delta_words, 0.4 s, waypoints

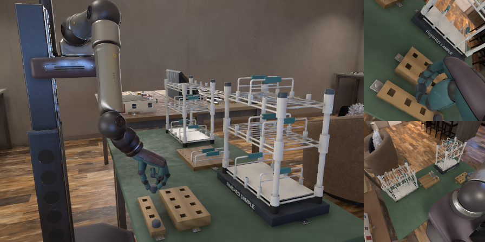R -94 394 803, 0 100 -1, 93 0 36, 17, tips 15 30 124, 24 62 126, 7 63 125, -9 41 58, -21 40 53. Base. Camera 481, 0 23 97, 100 1 0

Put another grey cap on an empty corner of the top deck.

R up 41 away 116 tipaway 1 ccw 11 close 15t501512497i499494498m500496498r499501498l500500500 B500500500
